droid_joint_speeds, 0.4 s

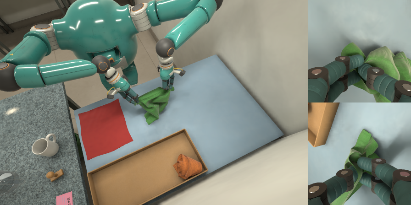R joints 129 41 -90 121 -110 59 71, 431 101 157, 37 39 -84, -58 -61 -54, 0, tips 0 -6 146, 12 5 147, -12 5 148. L joints 124 96 -92 135 -83 79 26, 399 278 156, 14 4 -99, 79 -61 8, 0, tips 0 6 145, 12 -3 147, -12 -4 146. Torso joints 403. Base. Camera 804 137 833, -44 7 -89, 25 97 -5

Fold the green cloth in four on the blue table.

[0.21, 0.00, 0.16, -0.55, 0.53, 0.17, -0.37, 1.00, 0.000, 0.000, 0.000, 0.000, 0.000, 0.000, 0.000, 0.000, 0.000, 0.35, -0.08, 0.04, -0.38, 0.02, 0.17, -0.16, 1.00, 0.000, 0.000, 0.000, 0.000, 0.000, 0.000, 0.000, 0.000, 0.000, -0.001, 0.000, 0.000, 0.000]
